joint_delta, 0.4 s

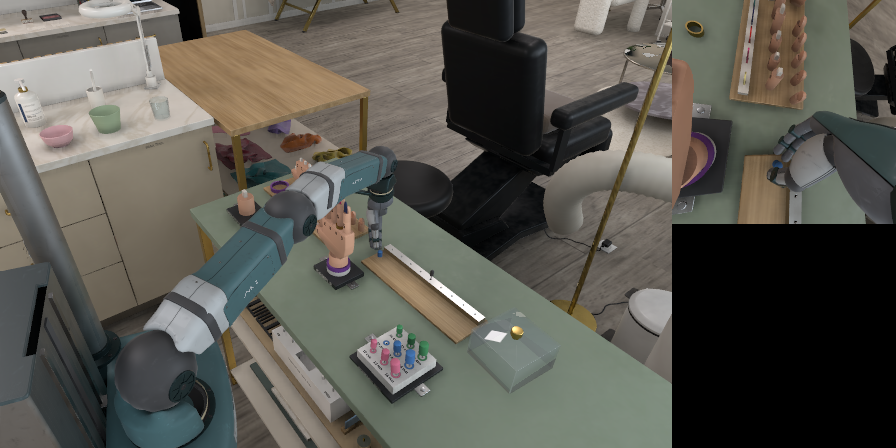R joints -38 71 33 70 -30, 592 411 44, -16 -51 -84, 34 78 -53, 19, tips 15 29 124, 24 64 125, 6 64 125. Torso joints 627. Camera 160 -538 870, 26 76 -59, 94 -33 -1

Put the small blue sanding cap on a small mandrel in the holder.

R506503513491474499t500500500i500500500m500500500
